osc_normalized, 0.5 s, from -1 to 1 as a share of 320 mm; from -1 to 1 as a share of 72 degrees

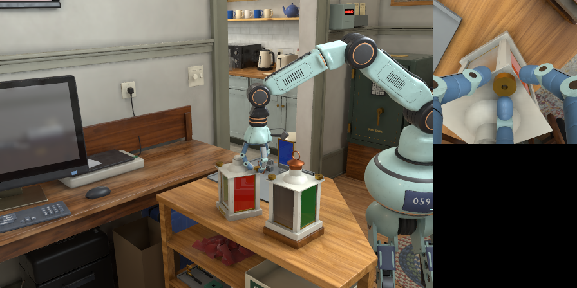R 112 -600 185, 0 -1 -100, 80 -60 0, 33, tips 0 -24 146, 22 13 147, -22 12 147. Base. Camera 1470 -620 693, -95 -9 -30, -8 100 -3

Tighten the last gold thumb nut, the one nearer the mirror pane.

[0.000, 0.000, 0.000, 0.003, -0.001, 0.772, 0.53, 0.000, 0.000, 0.000, 0.000, 0.000, 0.000, 0.000, 0.000, 0.000, 0.000, 0.000, 0.000]
